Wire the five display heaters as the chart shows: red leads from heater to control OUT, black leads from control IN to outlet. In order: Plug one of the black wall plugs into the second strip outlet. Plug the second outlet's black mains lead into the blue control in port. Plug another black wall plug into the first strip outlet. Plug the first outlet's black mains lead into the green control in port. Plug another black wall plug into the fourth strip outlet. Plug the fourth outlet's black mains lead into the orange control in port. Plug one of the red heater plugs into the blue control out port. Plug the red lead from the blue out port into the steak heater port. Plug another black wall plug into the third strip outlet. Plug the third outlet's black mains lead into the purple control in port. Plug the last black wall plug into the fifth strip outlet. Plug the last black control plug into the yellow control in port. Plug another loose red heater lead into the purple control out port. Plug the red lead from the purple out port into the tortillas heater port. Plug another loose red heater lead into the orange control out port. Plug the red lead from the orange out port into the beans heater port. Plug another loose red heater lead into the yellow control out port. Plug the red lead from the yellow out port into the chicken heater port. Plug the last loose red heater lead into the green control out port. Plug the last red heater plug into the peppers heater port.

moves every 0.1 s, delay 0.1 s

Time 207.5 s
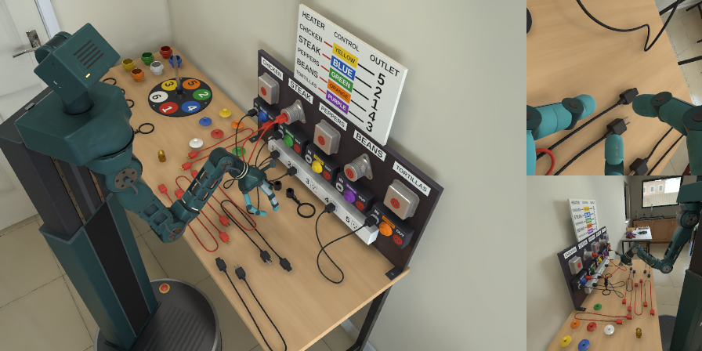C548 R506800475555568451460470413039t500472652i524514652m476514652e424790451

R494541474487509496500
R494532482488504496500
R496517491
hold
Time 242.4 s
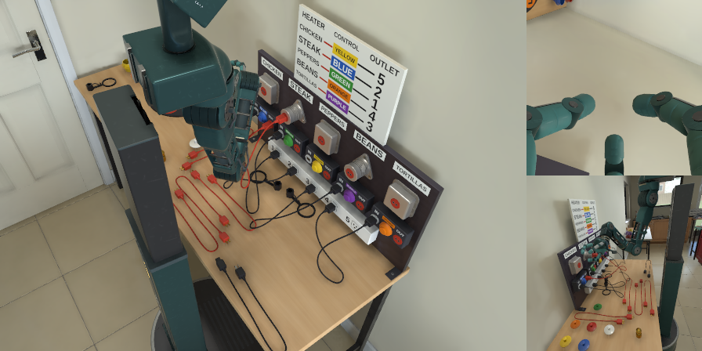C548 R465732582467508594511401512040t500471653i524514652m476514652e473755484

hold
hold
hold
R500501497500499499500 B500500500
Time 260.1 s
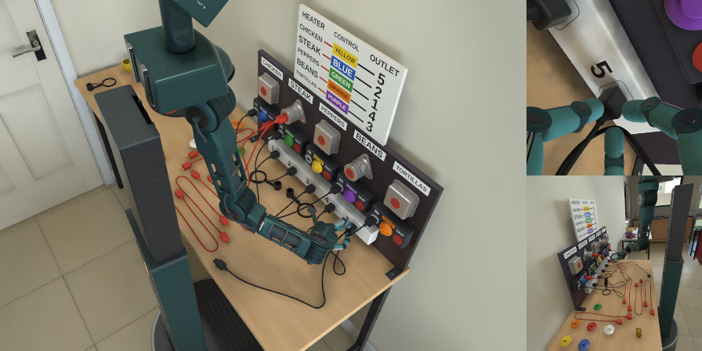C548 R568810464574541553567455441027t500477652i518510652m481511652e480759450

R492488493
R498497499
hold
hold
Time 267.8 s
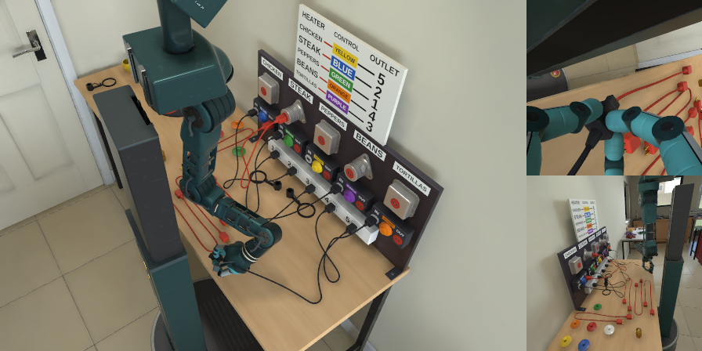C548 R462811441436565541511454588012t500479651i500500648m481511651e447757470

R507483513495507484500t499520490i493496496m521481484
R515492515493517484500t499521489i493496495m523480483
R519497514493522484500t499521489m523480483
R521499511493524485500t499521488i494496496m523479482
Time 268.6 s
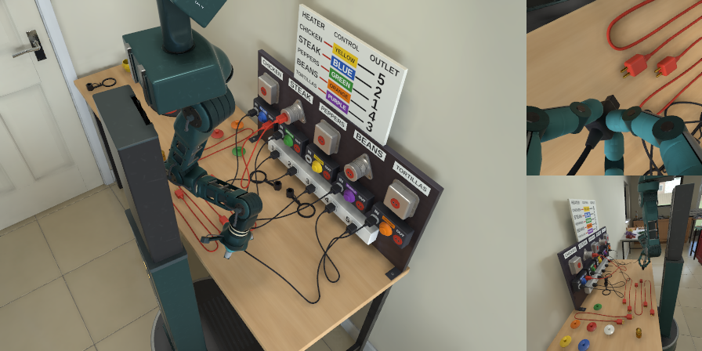C548 R477806449492590543537462585012t500479651i501501649m481511651e436752479

R524495501494522483500t499516492m516482488
R520495500495518486500t499516492m516482488
R514495500497513489500t499516492m516482488
R508497500499507494500t499516492m516482488
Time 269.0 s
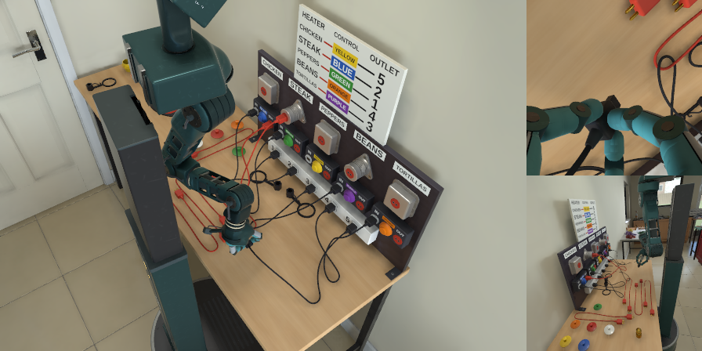C548 R488804449526591532552458574013t500479651i502501650m482511651e430748485

R503499500500503498500t499516492m516482488
Rt499516492m516482488
Rt499516492m516482488
Rt499516492m516482488 B499500500
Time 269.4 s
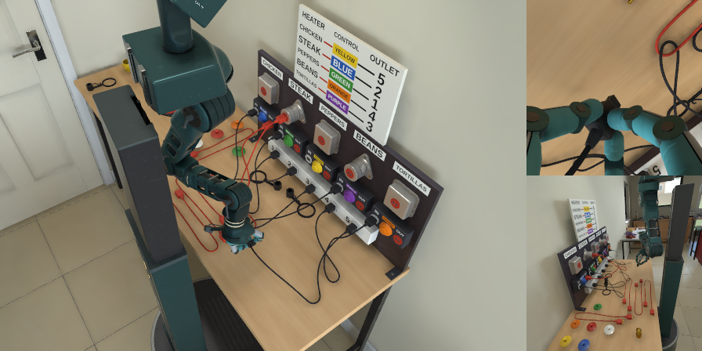C548 R488803449529590532554457573013t500479651i502501650m482511651e430747485

Rt499516492m516482488 B490500500
Rt499516492m516482488 B476500500
R498500499500500499500t499516492m516482488 B465500500
R495499497t499516492m516482488 B464500500
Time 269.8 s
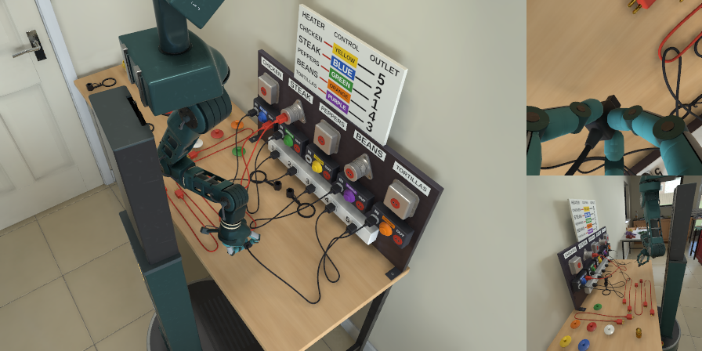C548 R482804446528591531554458573013t500479651i502501650m482511651e422747481

Rt499516492m516482488 B474500500
Rt499516492m516482488
Rt499516492m516482488
Rt499516492m516482488
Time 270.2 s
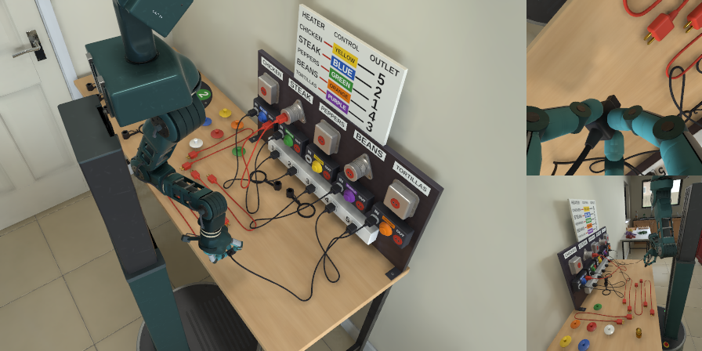C548 R473803441530590532553456573013t500479651i502501650m482511651e417747479

Rt499516492m516482488
Rt499516492m516482488
Rt499516492m516482488
Rt499516492m516482488
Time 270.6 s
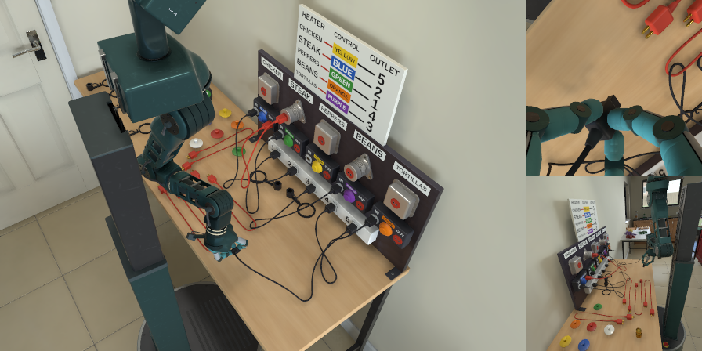C548 R475803442529590532553457573013t500479651i502501650m482511651e417747479

Rt499516492m516482488
Rt499516492m516482488
Rt499516492m516482488
Rt499516492m516482488
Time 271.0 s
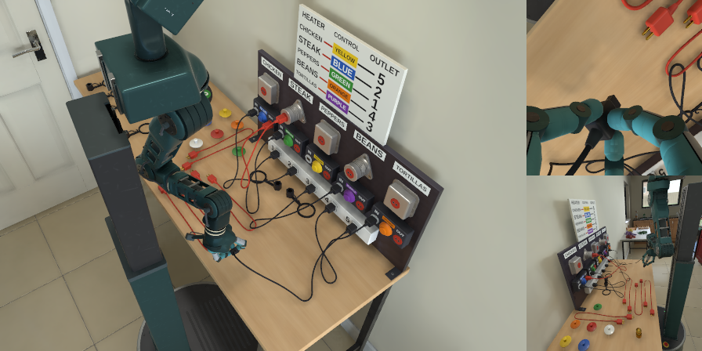C548 R476804442529590531553457573013t500479651i502501650m482511651e417747479

Rt499516492m516482488
R504499502503502499500t499517491i499499499m517481487
R517499511509507496500t499517491m517481487
R531499520515511494500t499518491m518480486
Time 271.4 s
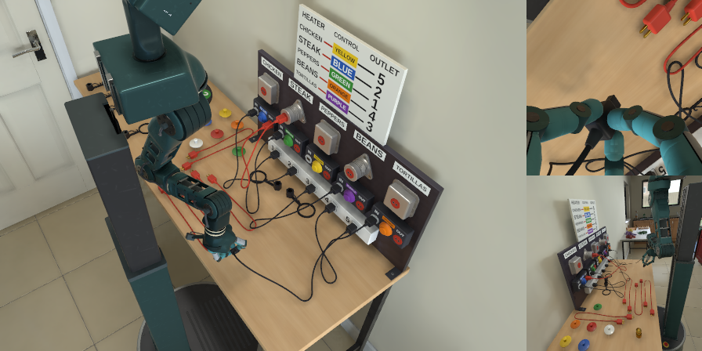C548 R478803444533588535555452568013t500479651i502501649m482511651e418748477

R541498526520514493500t499519490i498499499m519480485
R545496529523515494500t499521489i497498499m522478483
R547493530525514495500t499523487i495497497m524477480
R546491531524513496500t499523487i494496496m525476479
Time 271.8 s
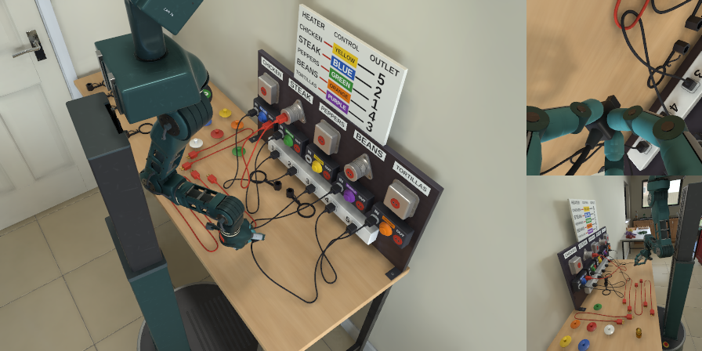C548 R494802455547573550561433541012t500480651i502501649m482511651e421752470

R542489533521512499500t499522488m523477481
R537488535519512502500t499522488i495497497m523477481
R531488535517511504500t499522488i496497498m523477481
R525488535514510505500t499522488i497498498m523476481
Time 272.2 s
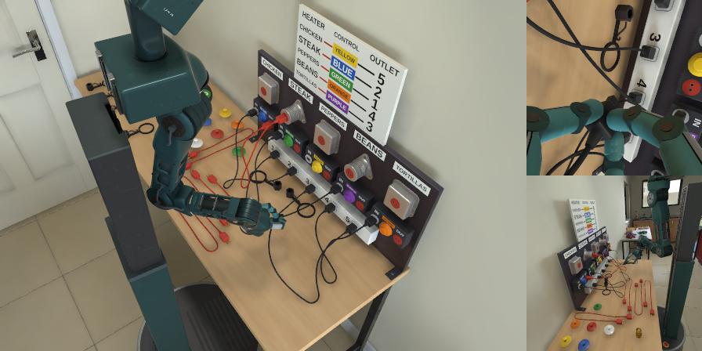C548 R513796471557556560567426505012t500480651i501501649m482511651e429757457

R521489537512510506500t499522488m523476481
R518489539512510507500t498522488m523476481
R515489541512511507500t498522487m523476480
R513490543511513506500t498522487m522476480
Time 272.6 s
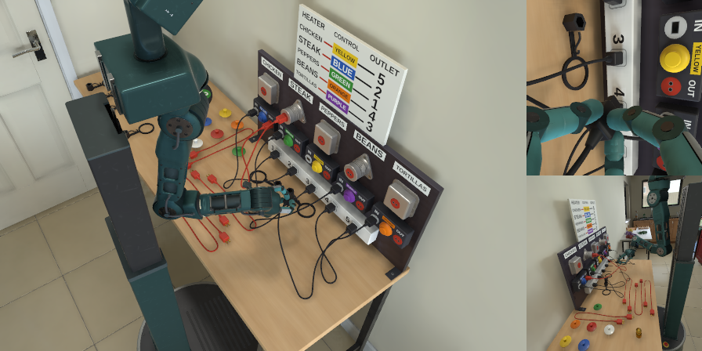C548 R521792488561552560573434482012t500480651i501501649m482511651e433758450

R511490546512514506500t498522487m522476480
R510490548514514505500t498522487m522476480
R511491550516515503500t498522488m522476481
R513492547516514502500t498522488m522476481
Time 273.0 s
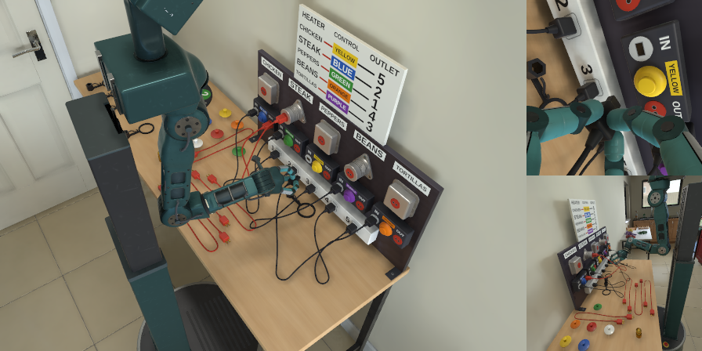C548 R526788508570546555571445455012t500480650i501501649m482511650e437759444

R513494538513511500500t498522488m522476481
R511497526509508499500t498522488m522476481
R506498513505504499500t498522488m522476481
Rt499521489m521477483
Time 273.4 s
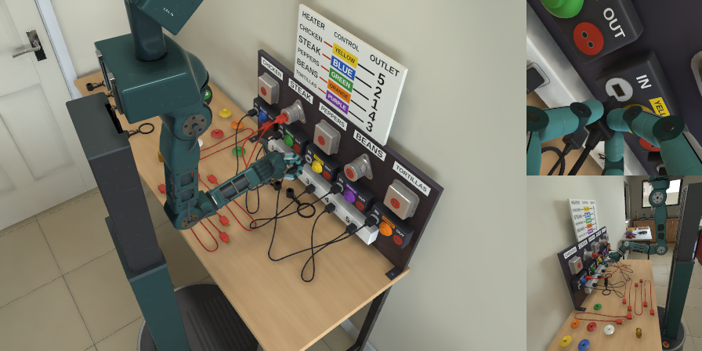C548 R530786520577539551564453440012t500480650i501501649m482511650e442759443

Rt499515493i499500500m515482489
Rt499515493m515482489
R502500501500499501500t499517492m518480487
R505500503500499502500t499517491m518480487
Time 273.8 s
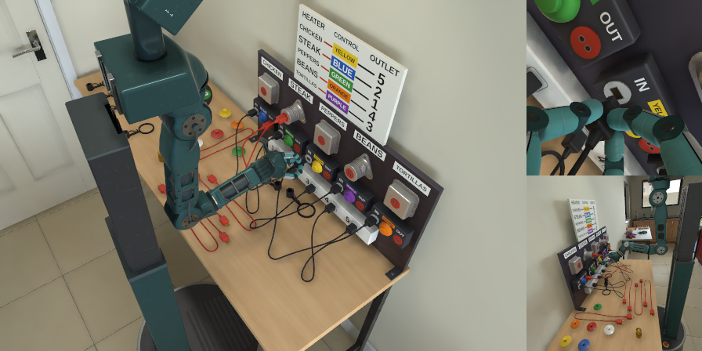C548 R530786520576539552565453440013t500479651i502501649m482511650e442760444

R507499504501499503500t499518491m518480487
R505500503t499518491m517480487
R504500503t499517491m518480487
R504499503t499517491m518480487
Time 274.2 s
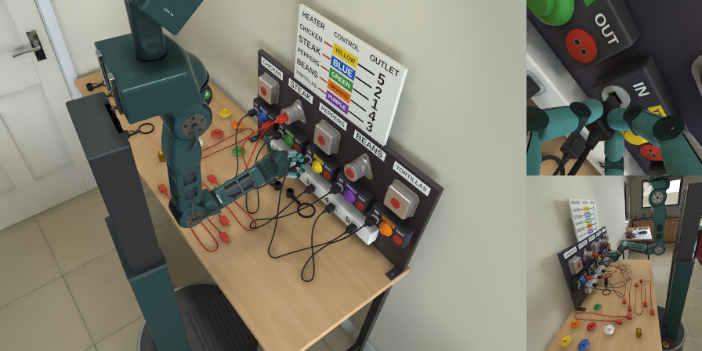C548 R533786521575540553567456440013t500479651i502501649m482511650e445760446

R506499504t499517491m518480487
R507501505t499517491m518480486
R508501506t499517491m518480486
Rt499519490i498499499m520479485
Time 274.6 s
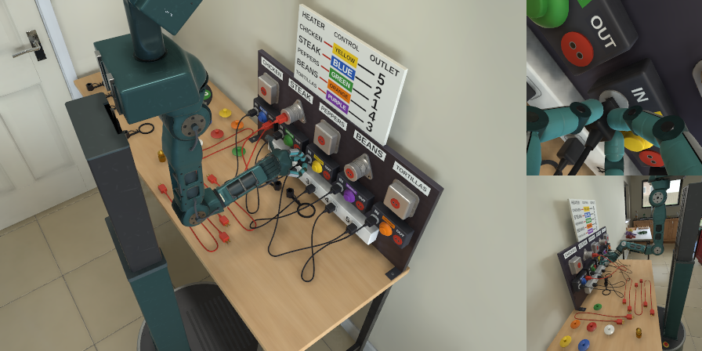C548 R534786522574541553567456440012t500480650i502501649m482511650e447760447

Rt499522488i496497497m522478483
Rt499523487i493496495m524477480
Rt499521488i494496496m522477482
Rt499521489i495497497m522477483
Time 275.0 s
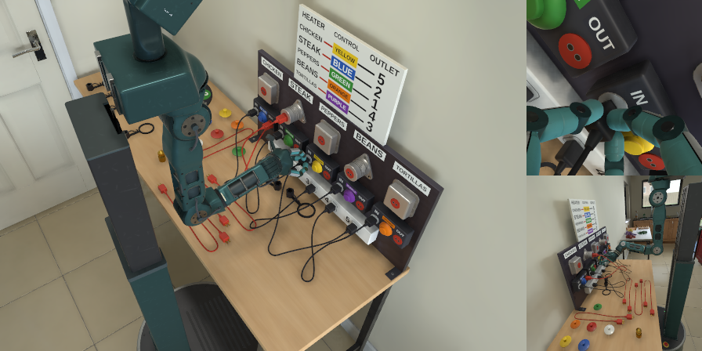C548 R535786523574541553567456440012t500480650i501501649m482511650e448760447

Rt499521488m522477482
Rt499514493i497498498m517487490
R501500500t500503498i499500499m504496498
R500500499t500499500i501500500m499500500
Rt500499500i501501500
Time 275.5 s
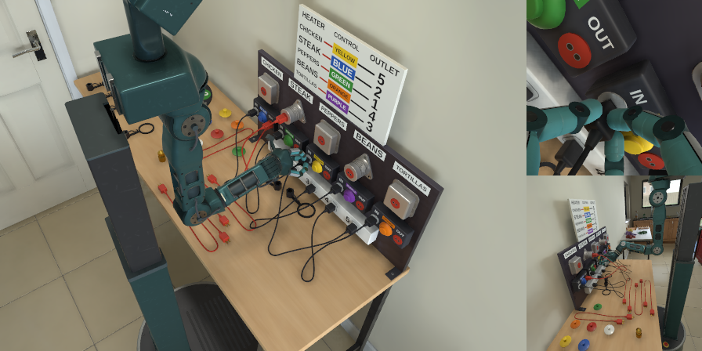C548 R535786523575540553567456440014t500478650i502501649m481511650e448760447

Rt500499500i502501500m499501500
Rt500498500i503502500m499501500
Rt500497500i503502500m498501500
Rm498501500
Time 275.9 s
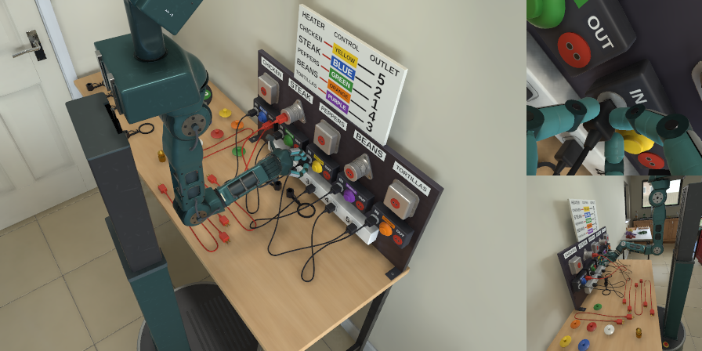C548 R535786523575540553567456440019t500476651i504502649m479512651e448760447

Ri504502501
Rt500499501i510506502m499501501
R496501498i515509502
R487506491499499499500t500500501i514508502m500500501
R481509487499499498500t500501501i508504502
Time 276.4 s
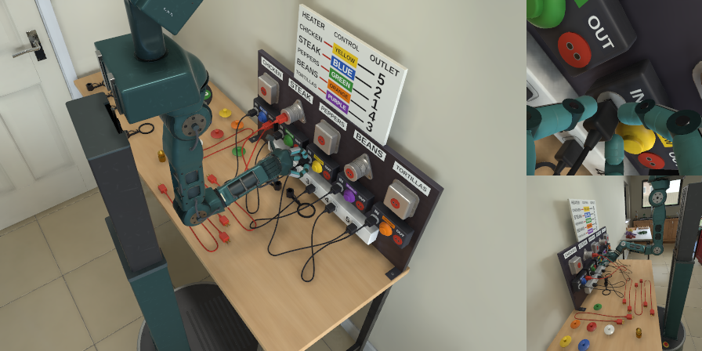C548 R534786522575540553567455440032t500473651i516509651m477513651e445760446

R488506491500499498500t500500501i500500501
Rt500499501i501501501m499501501
R501501500t500501500i499499500m501500500
Rt500505498i495497498m505497498
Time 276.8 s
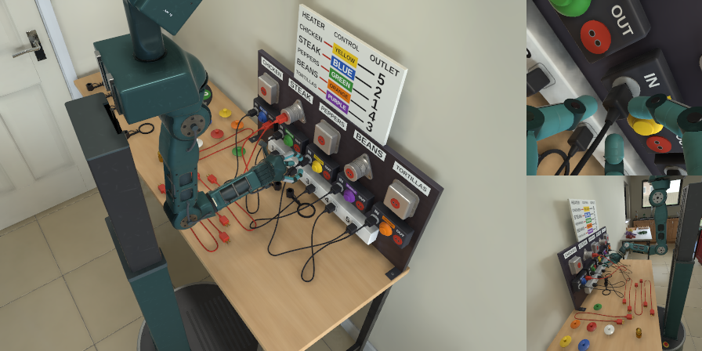C548 R530788519575539554566454441035t500473653i520512652m477513652e442759444

Rt500504500i497498500m502499500
Rt500507501i497498501m506497501
Rt500509501i498499501m508495501
Rt500505500i496498500
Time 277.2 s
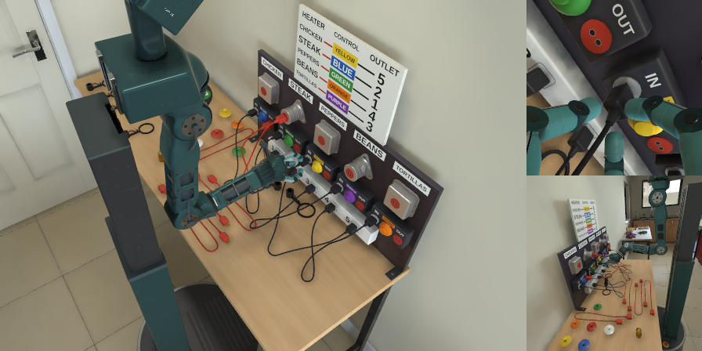C548 R530789519575539554566454441027t500478652i517510652m480512652e442759444

Rt500504500i495497500
Rt500503499i497498499m502499499
Rt500501500i499500500m501500500
Rt500502499i497499499m502499499
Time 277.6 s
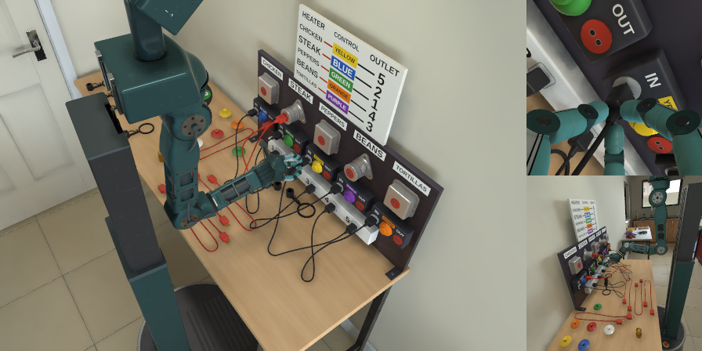C548 R530789519575539554566454441013t500486652i513507652m487507652e442759444

R503499502t500500501i500500501m499500500
R508498505t500501499i498499499m502499499
R510498507t500500501i500500501m500500501
R510497508t500501500m502499501
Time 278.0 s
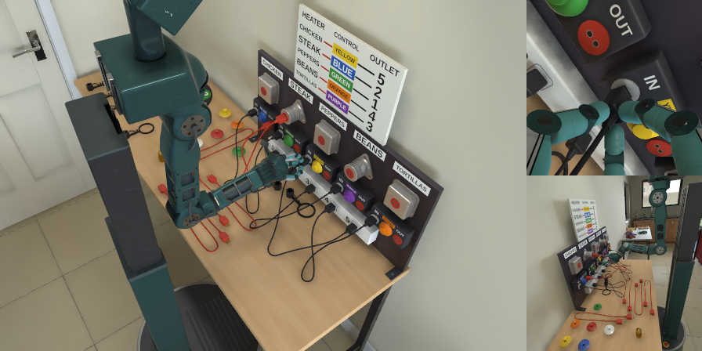C548 R531789520574540554567454441013t500485653i512507652m486508653e444760445

R511497508t500502499i499499499m502499499
R513498508t500507497i494497497m508496496
R513498507i494496496m509495495
R513497507t500507497
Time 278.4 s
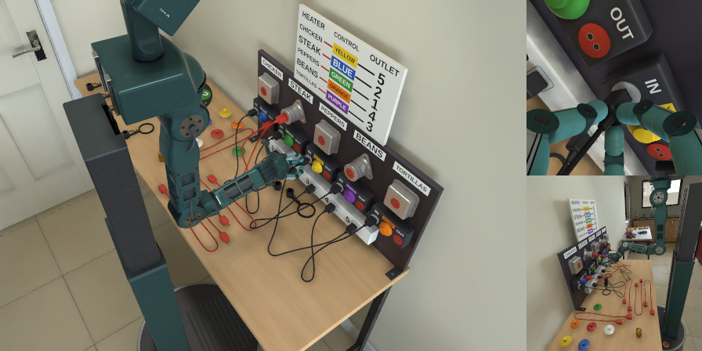C548 R531789521574541554568454442014t500484653i510506651m484509653e445760446

R513496507
hold
R511496506
R509497504
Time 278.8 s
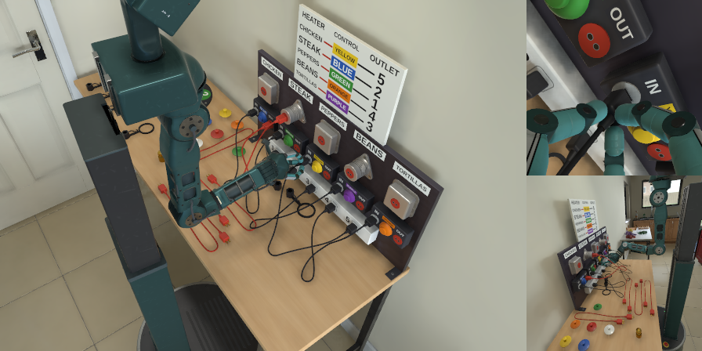C548 R531788521573541554568454442013t500483653i509505651m484509653e445760446

hold
R509498504
hold
hold
R504499502501500499500
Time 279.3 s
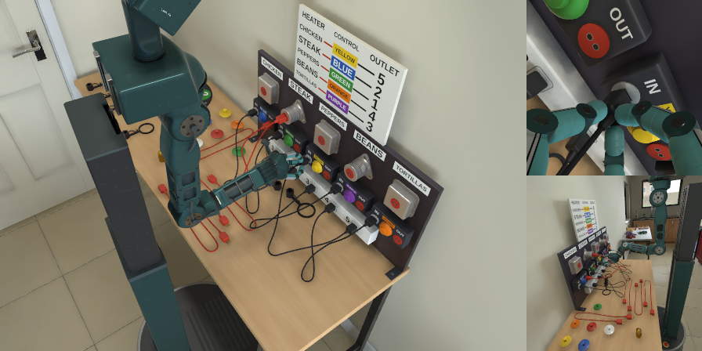C548 R531788521574540554568454442013t500483653i509505651m484509653e445760446

R500500499500500500500m508495496
R500501499t500503498i501501499m504497497
R500501500500500500500t500495499i509505501m498501499
R500500500t500490500i513508502m493504500
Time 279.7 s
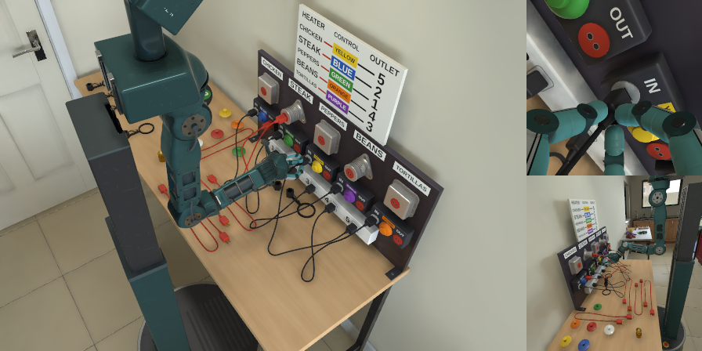C548 R531788520573541554568454442013t500484652i509505650m485509653e444760445

Rt500490500i512507502m492505500
hold
Rt500498500
hold
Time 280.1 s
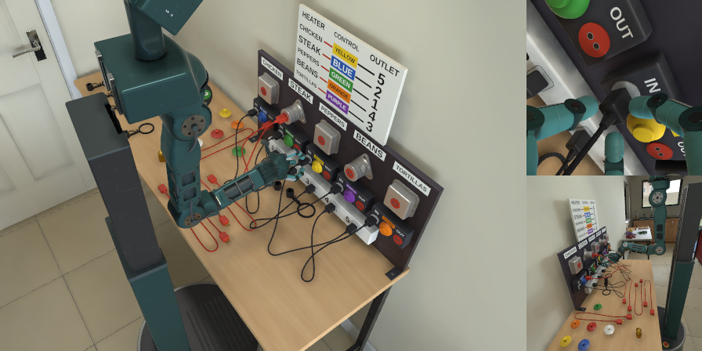C548 R531788520574540554568454442036t500473652i522513652m477513652e444760445

R499500499
R496500496500501499500
R494500494501501499500t500502500i499499500m501499500
R495501497501501499500i497498499m502499499
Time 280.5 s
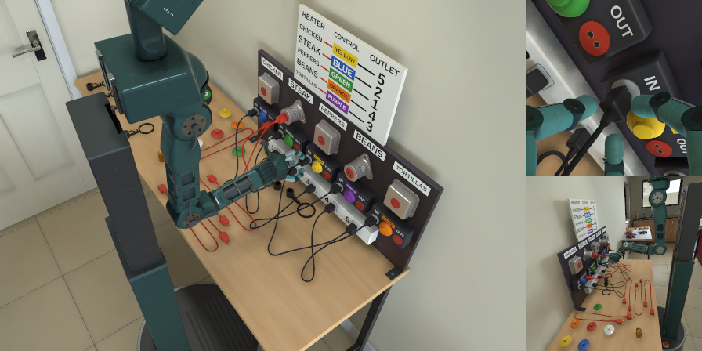C548 R530788519574540554567454442037t500473652i523513652m477514652e443760445

Rt500505498i493496497m507496497
R501501501t500499500i500500501m499500500
Rt500502500i498499500m502499500
Rt500499501i501501501m498501502
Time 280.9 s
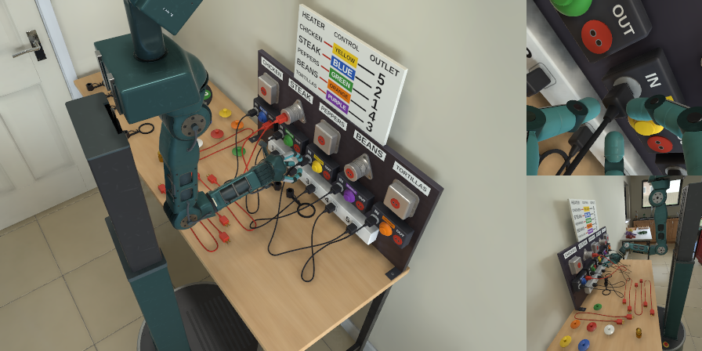C548 R530789519575539554566454441030t500476651i520511652m479512651e441759444

Rt500506501i495497501m504498502
Rt500510501i493496501m508495501
Rt500501499i498499499m502499499
Rt500506497i492495496m508495496
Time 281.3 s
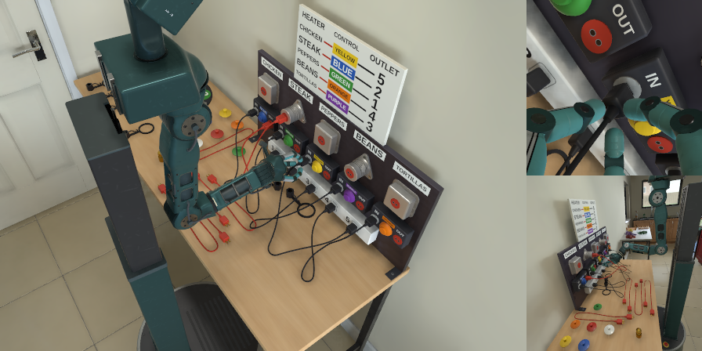C548 R530789519575539554566454441018t500483652i515508652m484509652e442759444

Rt500503500i497498500m504498500
Rt500503500i498499500m502499500
Rt500503499i496498498m504498498
Rt500506497i492496495m507496495
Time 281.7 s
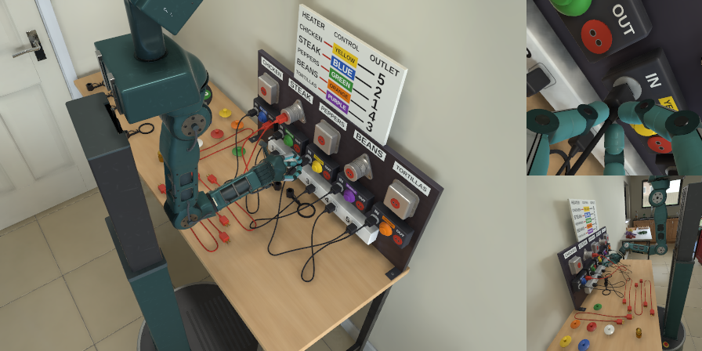C548 R530789519575539554566454441011t500485652i511507651m488507651e442759444

Rt500507497i492495496m508495496
hold
hold
R503499502t500503499i500500501m503498499
R507498505
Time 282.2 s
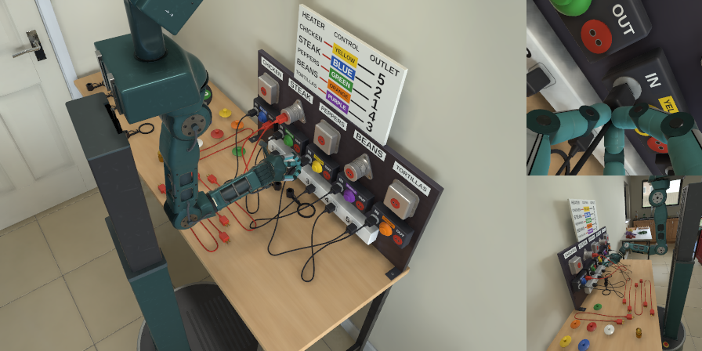C548 R530789519575539554566454441004t500488651i506503648m490506650e442759444

R511497507t500504499i499500500
R512498508t500505498i497499498m506497497
R513498509t500506498i498499499m507496497
R514499510t500506497i497499499m508495497
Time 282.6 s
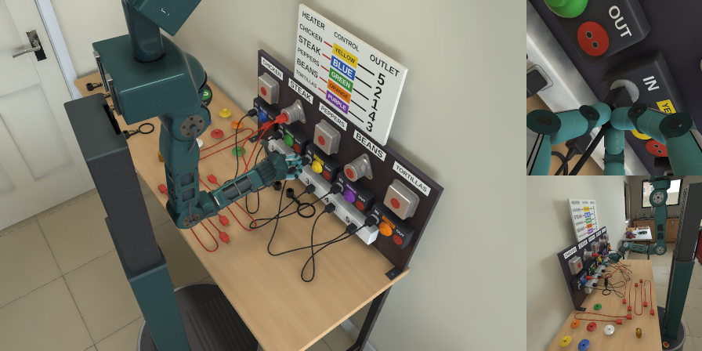C548 R531788520574540554567454441003t500488651i505503648m489506650e444760445

R515499510t500504499i501500501m505497499
R514498510t500503499i501501501m504498499
R514497510
R514497509
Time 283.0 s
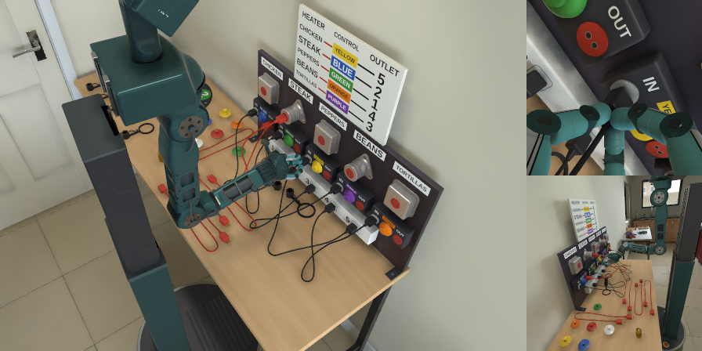C548 R531788520574540553567454441004t500487651i504503648m489506650e445760446

R513497508
R510498507
R509499506
hold
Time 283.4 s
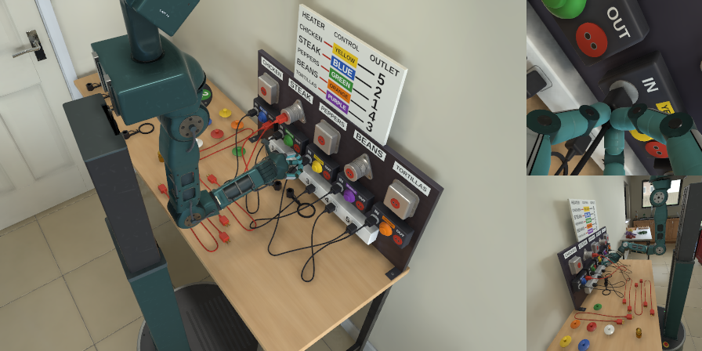C548 R531788520574540553567454441004t500487651i504503648m489506650e445760445

hold
R504499503500500499500
R500500500500500500500t500502499m503498499
R500501499t500501500i500500499m501499500
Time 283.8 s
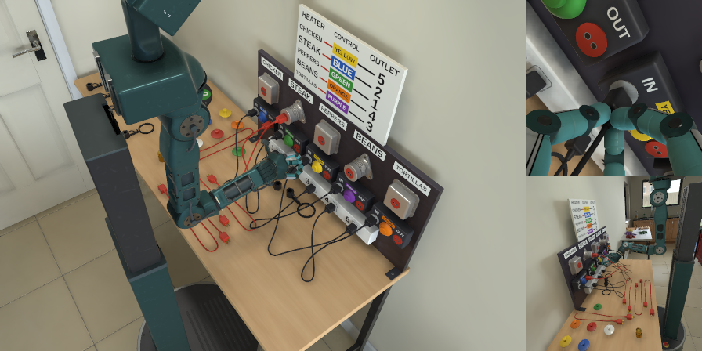C548 R531788520575540553567454441004t500487651i505503648m489506650e444760445

Rt500499500m500500499
R500499500t500499500i501501500m499501500
Rt500498500i502501501m498501500
Rt500497500i503502501m498501500
